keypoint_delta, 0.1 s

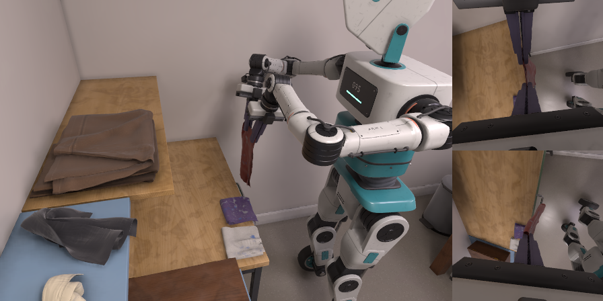R 101 566 1020, -13 90 -41, 94 24 23, 3. L 122 568 943, -20 94 27, 96 14 24, 3. Base. Camera 1575, 1 55 83, 100 -3 0

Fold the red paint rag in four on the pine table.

R499517501505501501496499498 L500516500500500500500500500 B500500500
